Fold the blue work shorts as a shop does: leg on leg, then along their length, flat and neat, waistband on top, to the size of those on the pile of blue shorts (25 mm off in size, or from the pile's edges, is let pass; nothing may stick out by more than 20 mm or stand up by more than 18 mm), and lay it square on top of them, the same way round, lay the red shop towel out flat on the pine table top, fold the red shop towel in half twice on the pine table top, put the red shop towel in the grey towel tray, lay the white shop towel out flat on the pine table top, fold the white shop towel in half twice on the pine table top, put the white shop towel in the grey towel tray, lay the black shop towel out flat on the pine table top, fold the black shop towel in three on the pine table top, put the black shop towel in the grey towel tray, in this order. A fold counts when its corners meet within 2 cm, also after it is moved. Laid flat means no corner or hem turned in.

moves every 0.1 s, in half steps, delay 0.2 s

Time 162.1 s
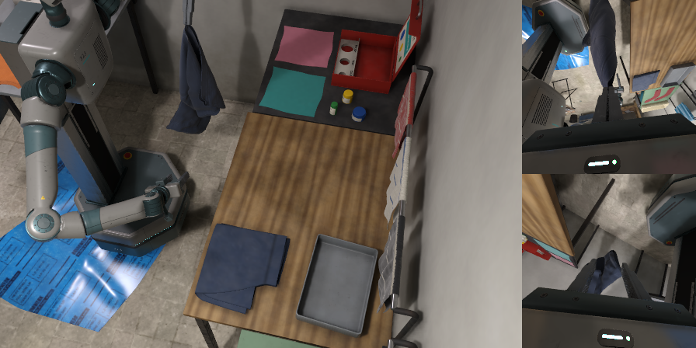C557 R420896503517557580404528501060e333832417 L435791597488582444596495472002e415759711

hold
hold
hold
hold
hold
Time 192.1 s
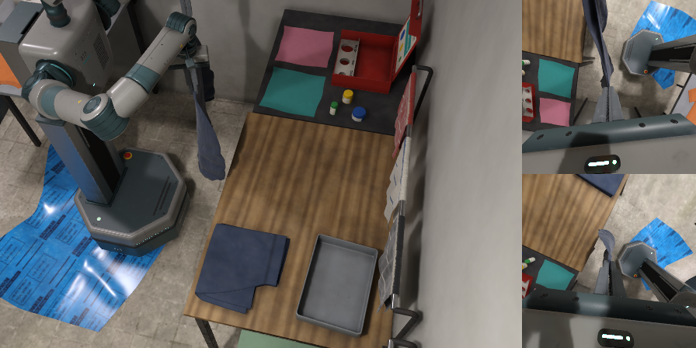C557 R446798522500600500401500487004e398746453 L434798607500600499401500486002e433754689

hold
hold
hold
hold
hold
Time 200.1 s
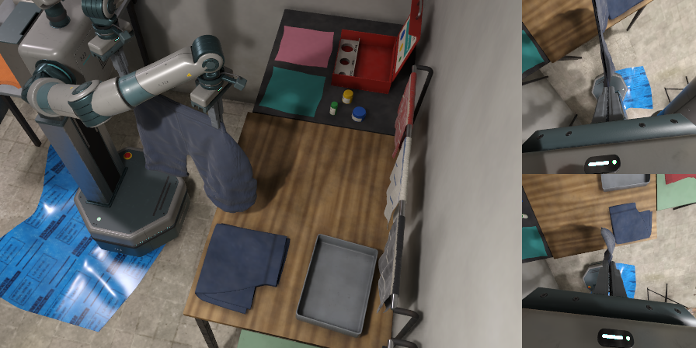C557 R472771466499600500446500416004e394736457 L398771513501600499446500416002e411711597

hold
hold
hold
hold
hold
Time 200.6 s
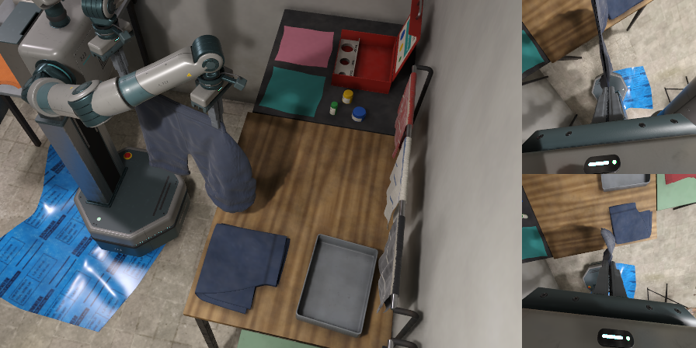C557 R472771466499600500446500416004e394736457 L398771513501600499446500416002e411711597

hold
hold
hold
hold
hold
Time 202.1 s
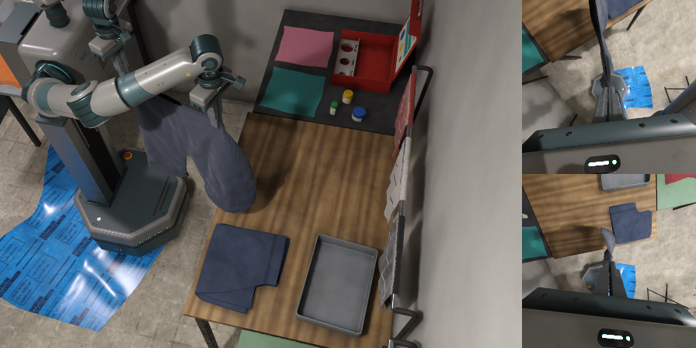C557 R471771466499600500446500416004e393735456 L398771512501600500446500416002e411711597

R499500503 B505495503
B511489507
L500498500 B518482511
B525475516
B532468520
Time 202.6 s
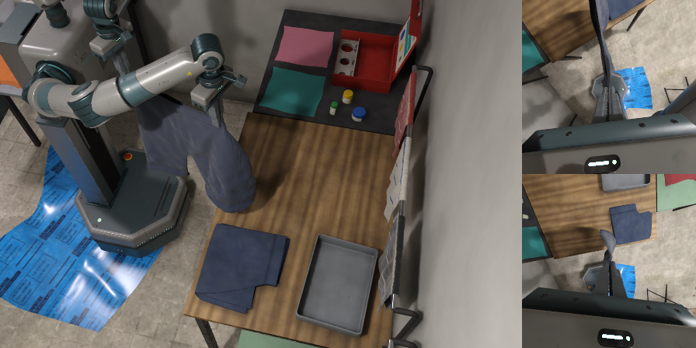C557 R474770466499600500448499415004e398736453 L401771511501600499447500415002e413712593

L499500498 B537463523
B541459526
B545456528
B549453531
B551451532
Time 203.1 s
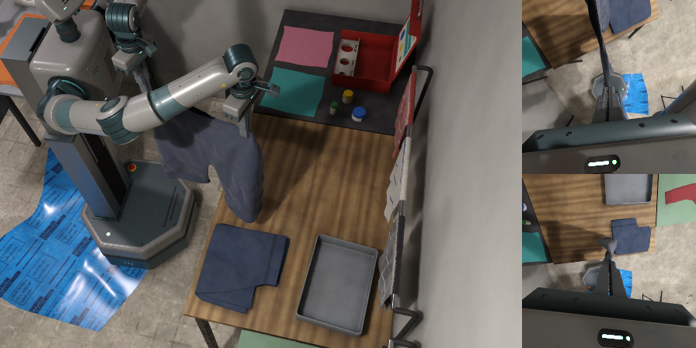C557 R498772456499600500454500411004e424736437 L421771495501600500454500411002e427712578

B552449533
B553449533
B552450533
R497496505 B550452531
B547454529
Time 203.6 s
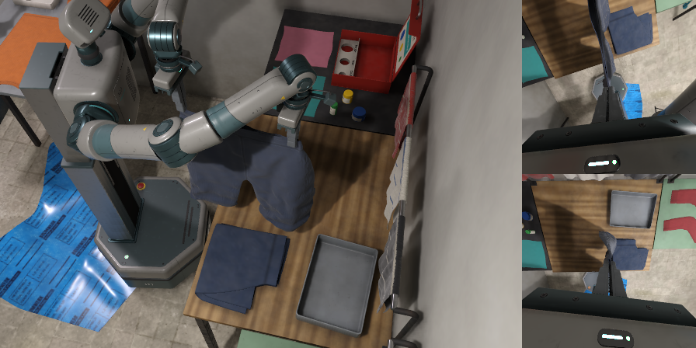C557 R532771447499600500465500406004e462736420 L451771477501600500465500406002e448712561

B544457527
B539462525
B534467522
B528472518
B522478514
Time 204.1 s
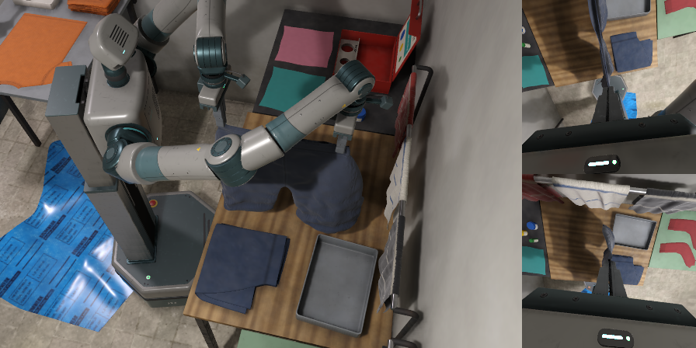C557 R562771443499600500475500403004e493735409 L479771465501600500474500403002e466711549

B515485510
B508492505
hold
hold
hold
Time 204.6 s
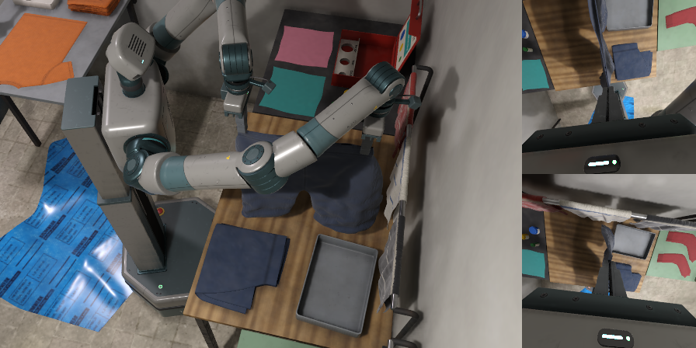C557 R574771442499600500478500402004e503735406 L490771461501600500478500402002e473711545

hold
hold
R500500500 L500498500500500500500
hold
hold
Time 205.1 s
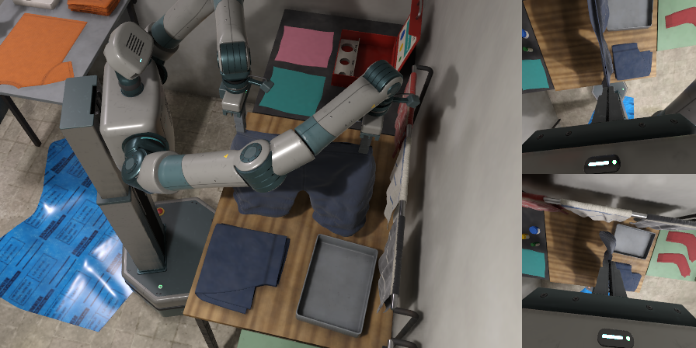C557 R573771443499600500478500402004e503736407 L490771461501600500478500402002e473712545

hold
R498510504 L496508502
R502526504 L498524502
R504548504 L502544502500498502500
R504560504 L502556502
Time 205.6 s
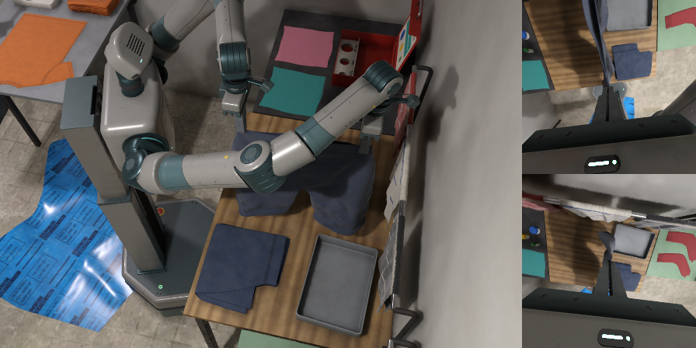C557 R573772442499600500478499402004e503736406 L489772462502600500477500403002e473712545

R503566506 L500564502
R503568510 L498566504500498502500e525524505
R502568518500498498500 L497566510498498502500e525524511
R503566524 L498564520e527524521
R504562534 L500560532496498502500e528524535
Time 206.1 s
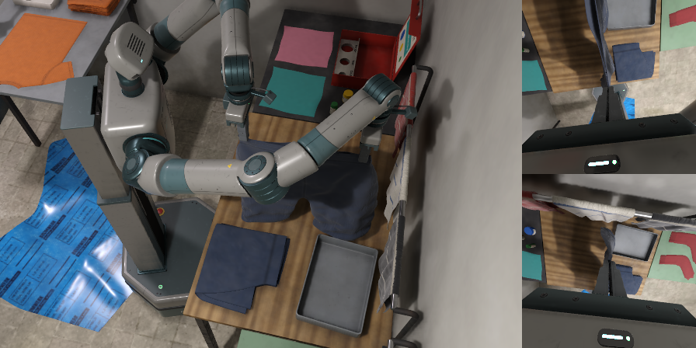C557 R574784443499600499478499402004e505742401 L491784461501600501478501402002e477716546

R507556541500500498500 L503556542496498502500e527524543
R507552547 L505552546494498503500e526524553
R508552549498500496500 L505550548492498503500e527526557
R508550551 L506548550492500503500e527528561
R508550551498500496500 L504548550492500503500e525530564
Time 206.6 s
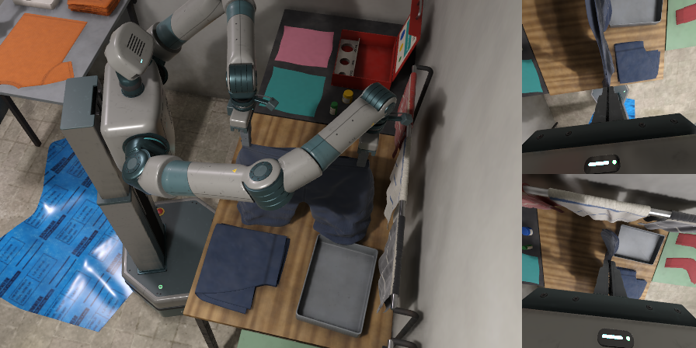C557 R576796449500600499479499402004e508747402 L492796468500600498478498402002e482720555

R508548553498500496500 L504548552492500503500e524532566
R508546553 L506546550490498503500e522534566
R508546553496500496500 L506546552490498503500e520534566
R508546551 L506546552492498503500e519536564
R508546551 L506546552492500503500e517538564
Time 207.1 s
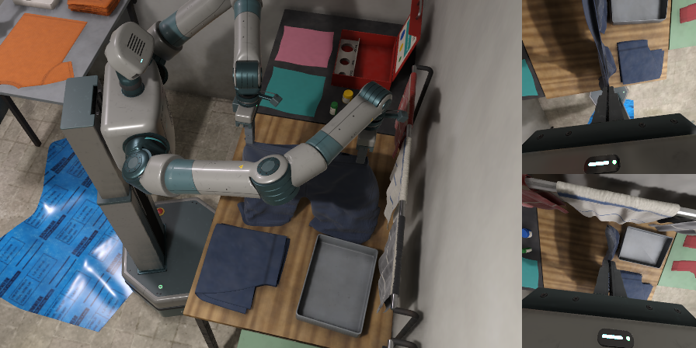C557 R578807459501600497479497402004e512751408 L494806478499600492478492403002e486725568

R508548549498500496500e519518542 L506548550492500503500e517540564
R508546549 L506548550492500503500e516542565
R508546549496500496500 L506548550490500503500e514542565
R508546551 L506546552490498503500
R508546549498500496500 L506546552490498503500
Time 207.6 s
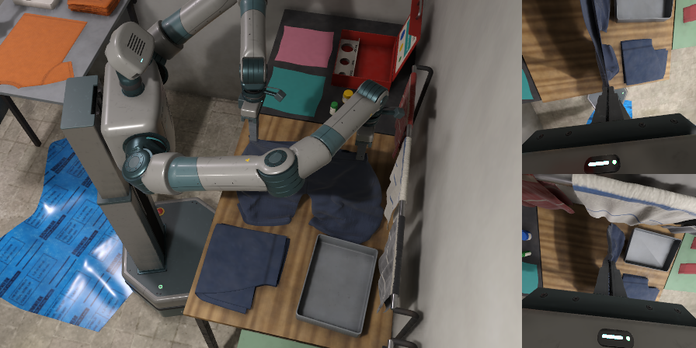C557 R580817470503600495479495402004e516754416 L496816488497599486478486403002e488732581

R508546549498500496500 L506546550492498503500
R507546547498500496500 L506548550492500503500
R508546549498500496500 L505548548492500503500
R509546547496500496500 L506548550492500503500
R508546549 L506548550492500503500
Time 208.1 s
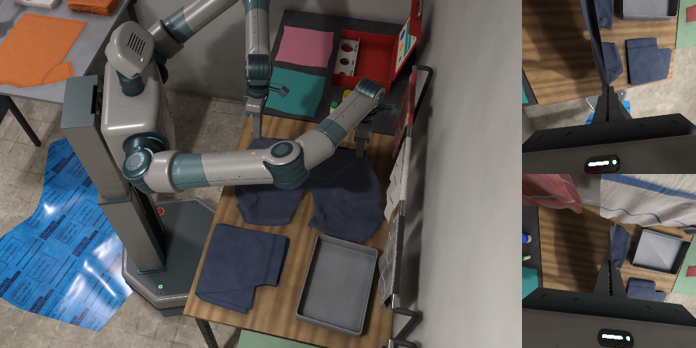C557 R582827480504600493478494403004e519759425 L498826498496598480479479404002e489740594

R510544549496500496500 L506548550492500503500
R507546547 L506548550492500503500
R507546547498500496500 L507548547490498501500e489552562
R507546545498500496500e509530557 L507546547490498501500e485550560
R507544545498500496500e507530562 L505546546492500503500
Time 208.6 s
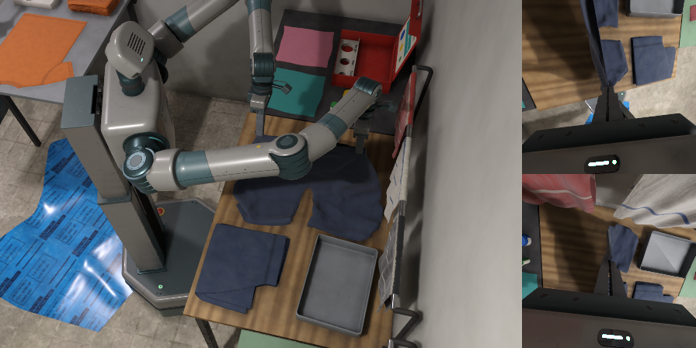C557 R584837490505599490478491403004e522765435 L500837508494596474479473406002e488751607

R507536540498500496500 L505538540494500503500
R505528530 L504530532496500502500
R502516516 L502518518
hold
hold
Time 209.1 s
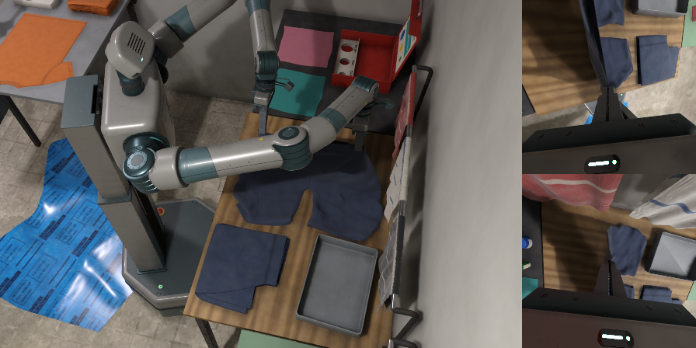C557 R586845498507599488478490403003e523769444 L502845517493595469479468407002e486758616

hold
hold
hold
hold
hold
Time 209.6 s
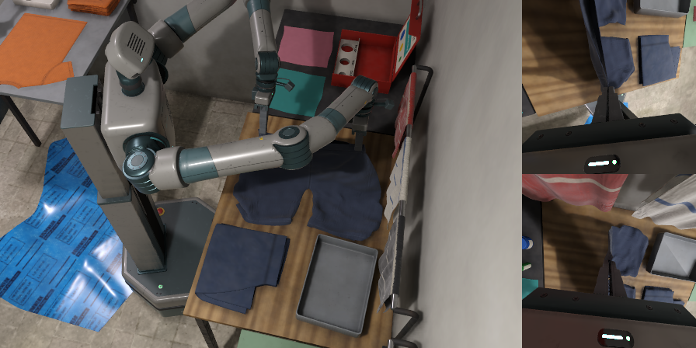C557 R586846499507599488478490403003e523770444 L502846517493595469480468407002e486758617

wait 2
R498498496 L496498496
R497498494 L495498494 B500501500
R497498490 L495498493 B501503501
R496498486 L493496489 B502504501
R494496485 L492498487 B503505501
R494498481 L492498483498502500500 B503506502
R491496475 L492498479 B504507502
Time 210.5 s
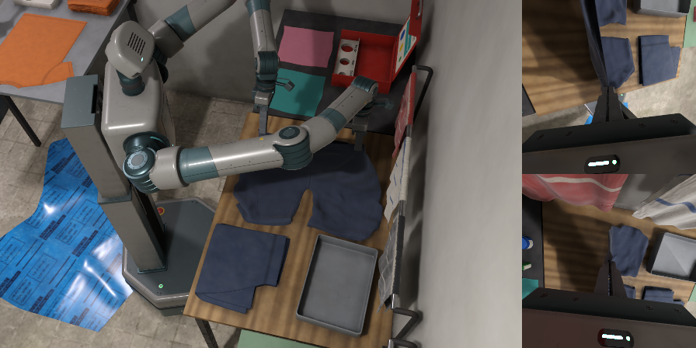C557 R586846499507599488478490403003e523769444 L502846517493595469480468407002e487758617

R491496471 L489498475 B504507502
R489496469500502498500 L487498473 B505508502
R488498463 L487498469 B505509503
R488498461 L486498467500502500500 B506511503
R488498459500502500500 L486498465 B506511503
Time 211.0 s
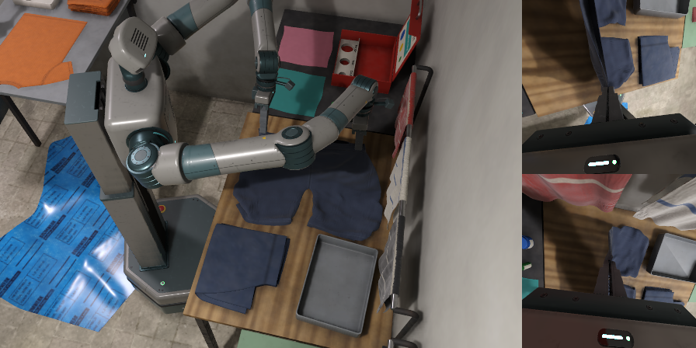C557 R586846499508599489478490403003e525768443 L502846517494595468480468407002e490758618

R486496457e496492464 L486498463 B507512503
R485496453 L484498459500502500500 B507513504
R483496449498502500500 L484498457e520496458 B508514504
R483498449 L482498456e520496458 B508514504
R483496447500502500500 L482498455500502502500e520496456 B508514504
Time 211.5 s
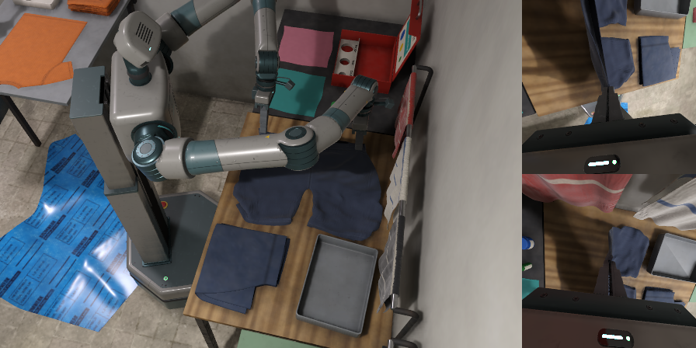C557 R587846500507599489478490403003e528766442 L503846518494595469480468407002e495756619

R483498445500502500500 L482498451e522500456 B508514504
R481496443 L482498451498504502500e520498454 B508515504
R481498443500502500500 L482498449e520500454 B508515504
R481498441 L482498451 B508516505
R482496443500504500500 L482498451500502500500 B509516505
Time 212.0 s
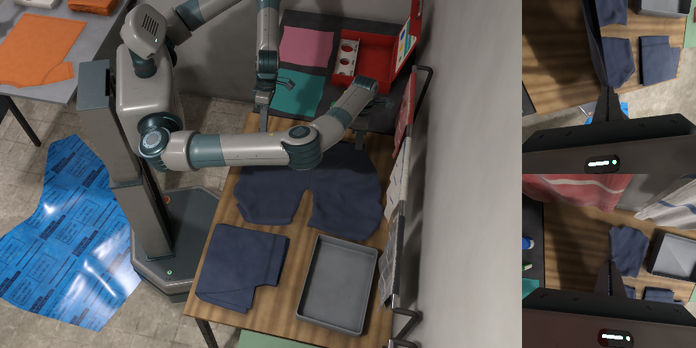C557 R587846500507599489478490403003e530765441 L503846518493595469480468407002e500754619

R482496441 L480498449 B509516505
R482496443 L480498449500502500500 B509515504
R482498441498502500500 L481498449 B509515504
R480496443 L481498449498504500500 B509516504
R481496445498502498500 L481498451 B508516504
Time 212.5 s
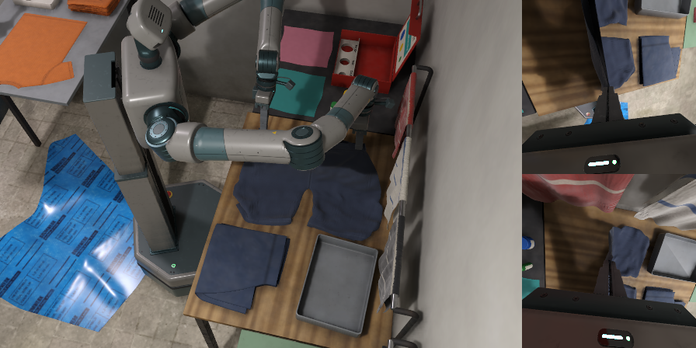C557 R587846499507599489478490403003e531764440 L503846518494595469480468407002e505753618

R481496447e483498455 L481498455 B508515504
R481496449500502498500e484500457 L482498455 B508514505
R483496447500502500500e482498459 L482498455500502500500 B508514505
R486498449e484502461 L484498457e508498456 B507513504
R486498453500502500500e484502465 L484498459e508500458 B507512503
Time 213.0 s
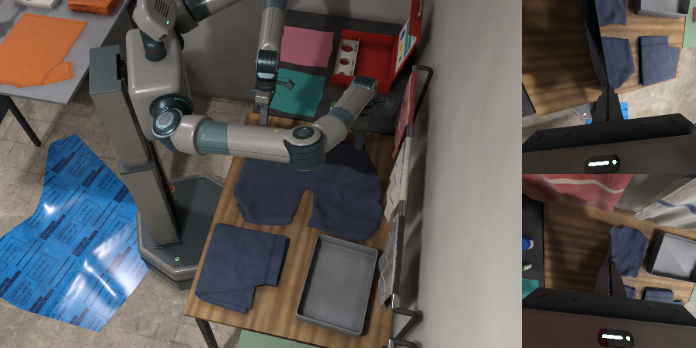C557 R587846500508599488478490403003e531764440 L503846518494595469480468407002e509752618

R484496457 L484498463500502500500e508502462 B507512503
R484496459500502500500 L485498465e509506466 B506512503
R487496462 L487498468e507504470 B506511503
R487496466498502500500 L487498470498502500500e507508474 B505509503
R489496468 L489498472e505506474 B505508502
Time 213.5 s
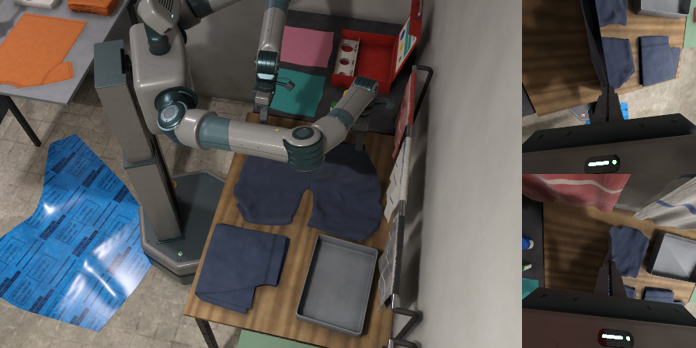C557 R587846499507599489478491403003e531763440 L503846517494595469480469407002e511751617

R491498470 L489498474e505506478 B504508502
R491498474 L489496478e503504480 B504507502
R491496480 L489496482e504506484 B503506502
R492496484 L492496486500502500500e504508486 B503504501
R494496484500502498500 L492498488e504508490 B502504501
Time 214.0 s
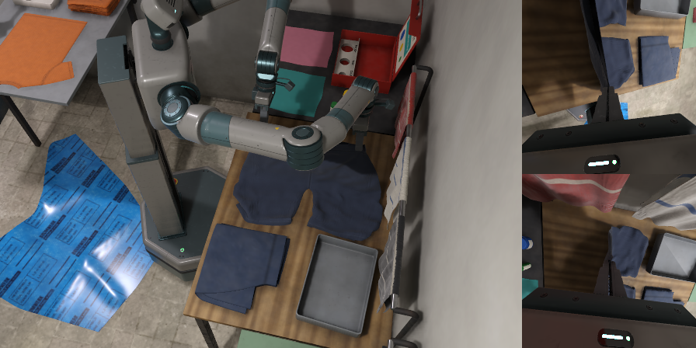C557 R587846499507599488478490403003e530764440 L503846517494595469480468407002e512751617

L494498492e504508494
R496496494 Le504506498 B501501501
L496498498
R498496500 L496498500
hold
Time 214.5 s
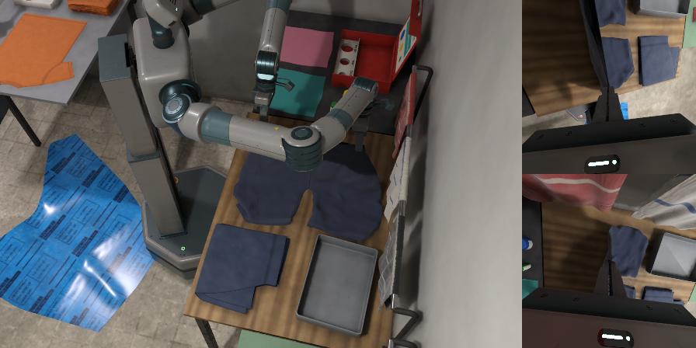C557 R586846498507599488478490403003e530764440 L502846517494595469480468407002e513751617

hold
hold
R496496502
L498498502500500500500
hold
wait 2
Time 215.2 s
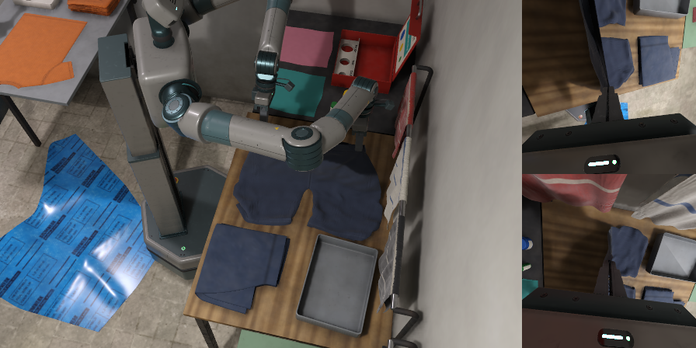C557 R586846498507599488478490403003e530764440 L503846516494595469480468407002e513751616

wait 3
R502508514 L498508514498500500500
R505518526498500498500 L501520528496500502500
R509534546496500498500 L505536546492500502500
R511544560 L509546560490500504500
R514552568496500496500 L512554568488500502500
R516554568496500496500 L514556570488500502500
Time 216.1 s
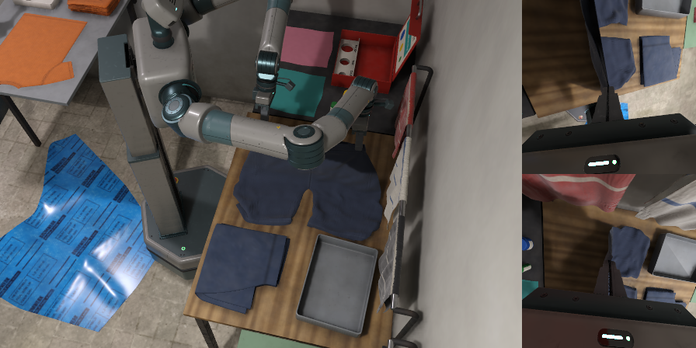C557 R587850502508599487478489403003e534765446 L504849521494594467480466408002e514756624

R514556568496500496500 L512558570488500502500
R513556566496500496500e534528575 L510558568490500504500e492566586
R512558568e532528577 L510560568490500504500e488566586
R512558568496500494500 L510560568490500502500e484566582
R512560568 L510562568490502502500e480568584
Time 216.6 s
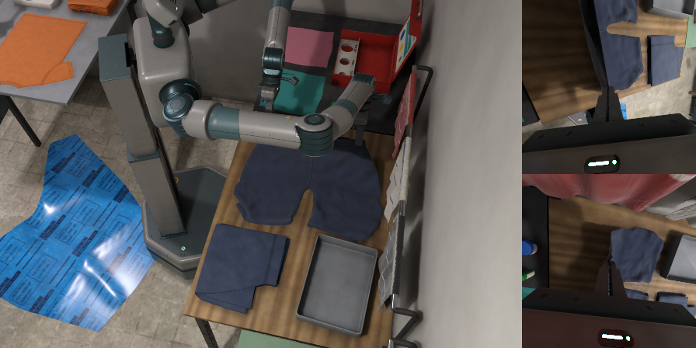C557 R591863518509598484477487404003e541771460 L507863536491591458481458411002e513768642

R511560566496500496500 L510562568490500502500e476570583
R513560566496500496500 L509562566488500502500e472568579
R513560564496500496500 L511562566488500502500e468568577
R511562564496500494500 L509564566488500502500e464570575
R511562564496500494500 L511564566490500502500
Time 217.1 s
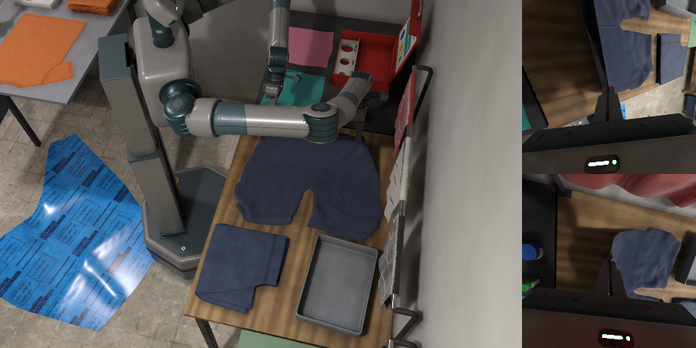C557 R594875530511598482477484404003e546778476 L510874548490587452482451415002e508781659

R511562564 L509564564490500502500
R511562562496500496500 L511564564490500502500
R511562562496500496500 L511564564488500502500
R511560560496500496500 L511562562488500502500
R511550552 L509552552490500502500
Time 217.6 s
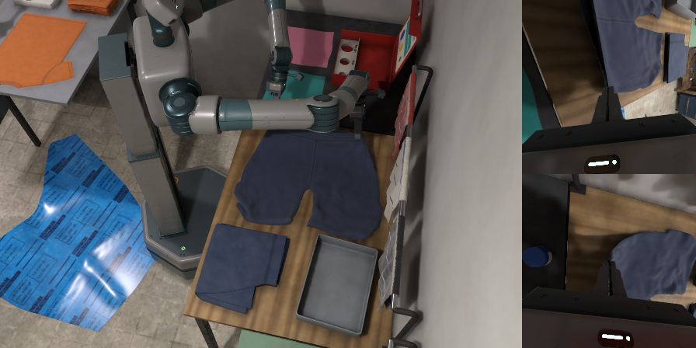C557 R596888543513597479476482405004e548789492 L512888562488583445482444419002e499796673

R507538540498500496500 L507538540
R504520522 L502522522
hold
R500500500
hold
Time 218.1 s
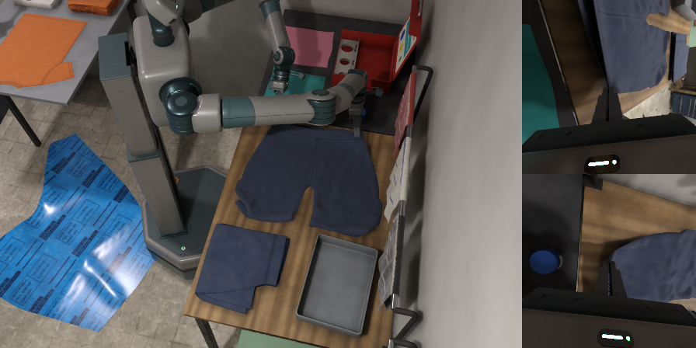C557 R598897552514596476475480405004e547796503 L514897571488580441483440422002e493805680

hold
hold
hold
R502514506492502498500 L498512508492500502500
R506530514482502498500 L498526516484500504500
R506546522476504499500 L499540524478500504500
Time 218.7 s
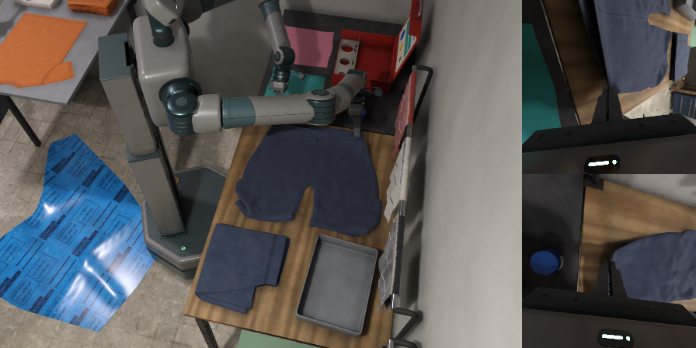C557 R598898553514596477475481405004e547796504 L514897571488580441483440422002e492805680

R507546524474504499500 L499540528476500505500
R504530518482504498500 L496530520
R502514506
hold
hold
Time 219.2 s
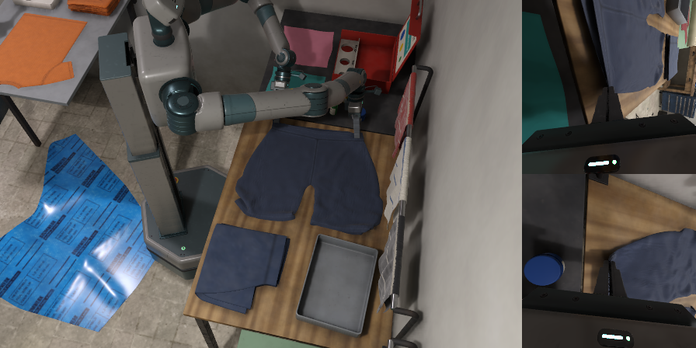C557 R600906557513592462473467410004e542807522 L515904575486571431485430431002e483818685

hold
hold
hold
R500498500500500498507
R502498500500500498517
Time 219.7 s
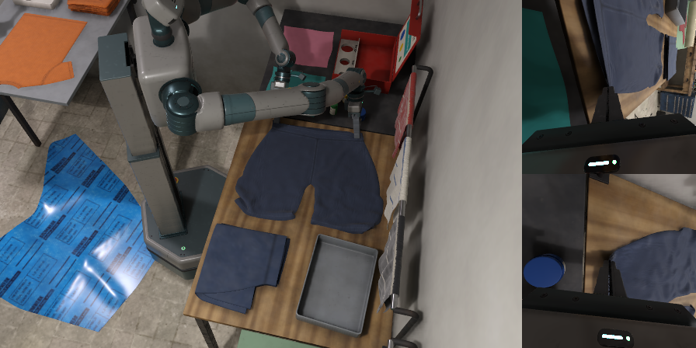C557 R600906557513592462472466410004e542808522 L515905575486571431485429431002e483819685

R502498502
R498498502
hold
hold
hold
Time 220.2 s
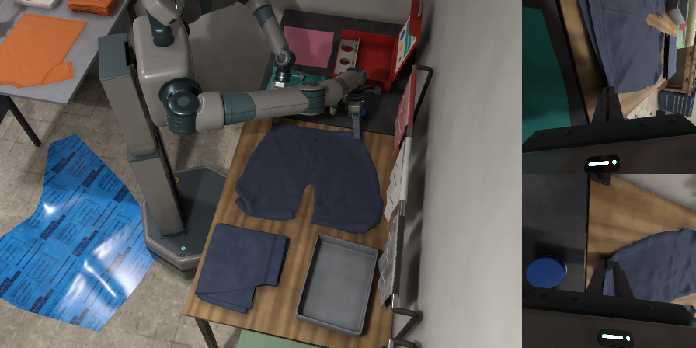C557 R600906558513591462472466410021e541808523 L514905575485571431485429431002e483819685

hold
hold
R500494516
R505486532
R505466540506498500500
R503444536510496498500e504460504
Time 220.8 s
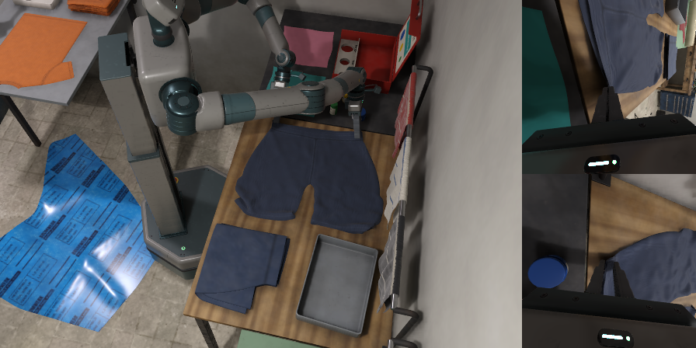C557 R601906560513591462472466410021e540809526 L515905575485571431485430431002e483819685

R496422516516496496500
R484412500522494496500
R474406489526496495500
R464406483526494495505
R451416473524496497500
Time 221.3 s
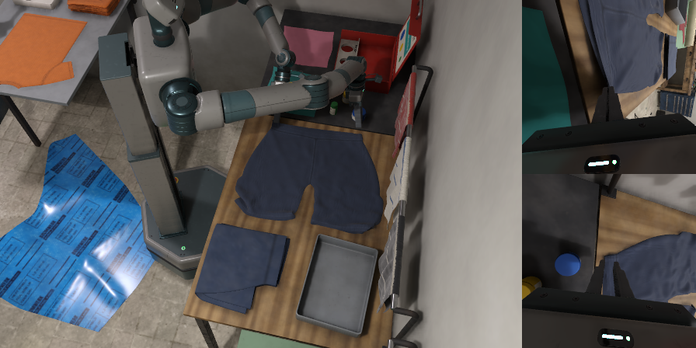C557 R600891564517595473474477406021e545794516 L515905575485571431485429431002e483819686

R441430463520496500503e509432388
R433446449516498502500e504444392
R429458442512498504503e498452398
R425468436510498504500e494462400
R425474434508498504503
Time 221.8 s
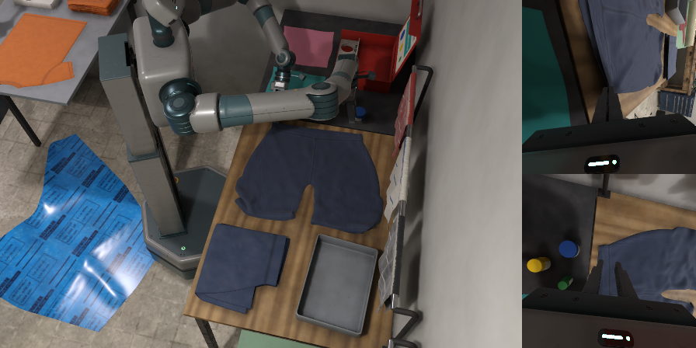C557 R587877555519597487477492403032e547779492 L515905575485571431485429431002e483819686

R422478432506500504500
R424478434506500502500
R422480434506500502500
R424482434506498502505
R422484432506498504500e476484417
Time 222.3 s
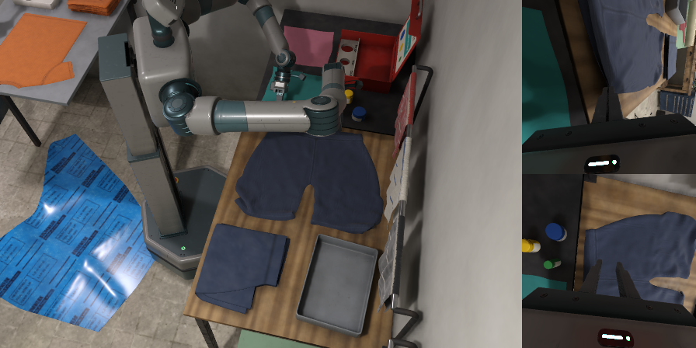C557 R574873543519598492478496403035e544773472 L515905575485571431485429431002e483819686

R426486434506498504500 Le504500496
R437486445
R451490457502500502500
R469494475
hold
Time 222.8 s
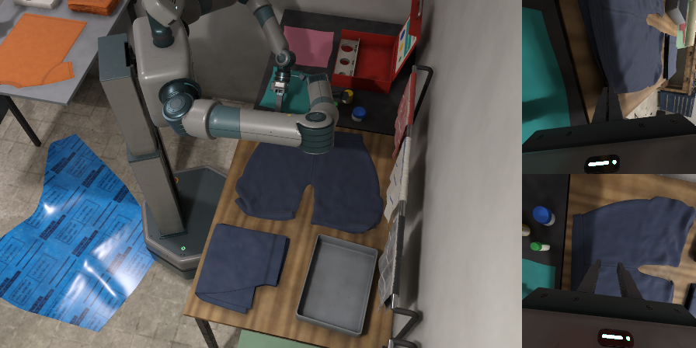C557 R560870531518598496479500402040e539770456 L514905575485571431485430431002e483818685

hold
hold
hold
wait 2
R498498502
hold
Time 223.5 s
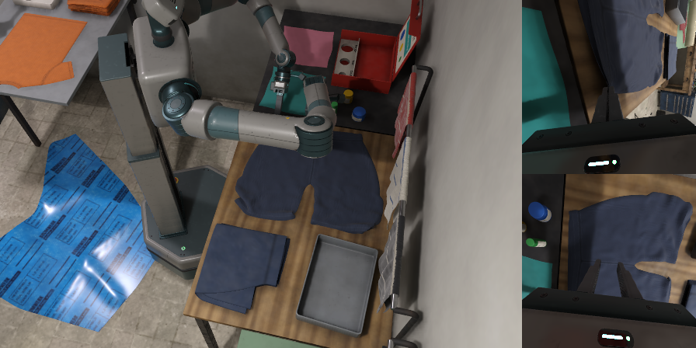C557 R558870529517598496479500402040e539770454 L515905575485571431485430431002e483818685

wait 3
L498498500
L500498504 B499500498
L500498508500498500500 B498500496
L502498512 B497500494
L502498514500496500500 B496500492
